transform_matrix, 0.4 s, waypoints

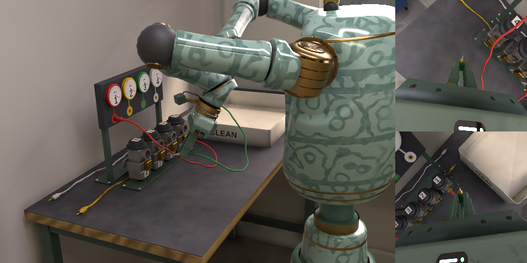R 437 -89 217, 44 -29 -85, -55 -84 0, 12. L 384 187 135, 43 26 -87, 54 -84 1, 11. Camera -202 1231 628, 43 -83 -34, -89 -45 -4
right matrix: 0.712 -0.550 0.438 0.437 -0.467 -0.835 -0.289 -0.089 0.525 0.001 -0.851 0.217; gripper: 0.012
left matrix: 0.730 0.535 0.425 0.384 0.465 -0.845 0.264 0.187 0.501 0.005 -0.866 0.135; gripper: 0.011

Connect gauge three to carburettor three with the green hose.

right matrix: 0.842 -0.125 0.525 0.544 -0.106 -0.992 -0.067 -0.017 0.529 0.000 -0.848 0.225; gripper: 0.000
left matrix: 0.856 0.130 0.500 0.409 0.113 -0.992 0.064 0.107 0.504 0.002 -0.864 0.113; gripper: 0.000
